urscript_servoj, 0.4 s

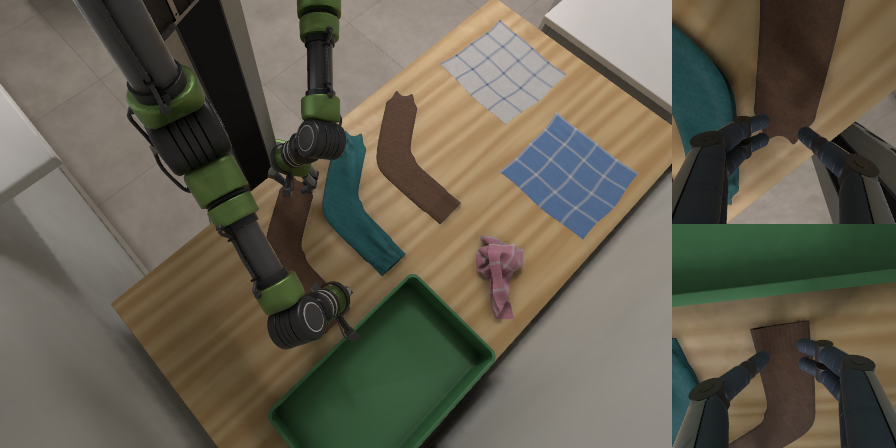R joints 29 5 64 39 -81 68, 429 -335 832, -1 0 -100, -30 -95 0, 30, tips 0 -24 145, 12 22 147, -12 23 147. L joints -59 2 67 40 -80 69, 200 -112 832, 0 0 -100, -93 -36 0, 31, tips 0 24 145, 12 -24 147, -12 -24 146. Torso joints 843. Base. Camera 497 -432 1750, -16 29 -94, 86 50 1
servoj([0.5029, 0.0828, 1.1199, 0.6883, -1.4141, 1.1890]) # right
rq_move(195) # right
set_thumb([0.000, -0.024, 0.145]) # right
set_index([0.012, 0.022, 0.147]) # right
set_middle([-0.012, 0.023, 0.147]) # right
servoj([-1.0259, 0.0330, 1.1767, 0.6990, -1.4022, 1.1999]) # left
rq_move(193) # left
set_thumb([0.000, 0.024, 0.145]) # left
set_index([0.012, -0.024, 0.147]) # left
set_middle([-0.012, -0.024, 0.146]) # left
set_torso([0.843])
set_base([0.000, 0.000, 0.0000])

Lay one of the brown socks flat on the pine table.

servoj([0.4993, 0.1314, 0.9728, 0.7022, -1.3350, 1.1269]) # right
rq_move(202) # right
set_thumb([0.000, -0.022, 0.145]) # right
set_index([0.012, 0.021, 0.147]) # right
set_middle([-0.012, 0.021, 0.147]) # right
servoj([-1.0237, 0.0701, 1.0430, 0.7140, -1.3269, 1.1418]) # left
rq_move(222) # left
set_thumb([0.000, 0.014, 0.143]) # left
set_index([0.012, -0.016, 0.145]) # left
set_middle([-0.012, -0.016, 0.145]) # left
set_base([0.000, 0.000, 0.0002])
